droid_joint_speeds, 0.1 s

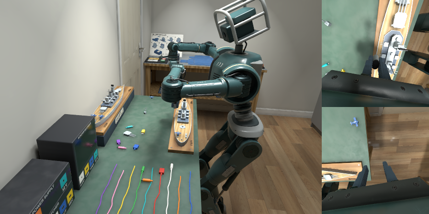R joints 101 80 -94 114 95 -96 25, 380 -378 149, -1 0 -100, 17 -99 0, 42. L joints 89 23 -89 119 -91 91 -1, 334 32 108, 1 -1 -100, -99 12 -1, 16. Torso joints 389. Base. Camera 298 1252 655, 9 -90 -42, -99 -11 3

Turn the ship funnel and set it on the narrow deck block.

[0.00, -0.01, 0.00, -0.01, 0.00, 0.00, 0.00, 0.61, -0.08, -0.18, -0.10, 0.31, -0.12, -0.02, 0.79, 0.90, 0.000, 0.000, 0.000, 0.00]
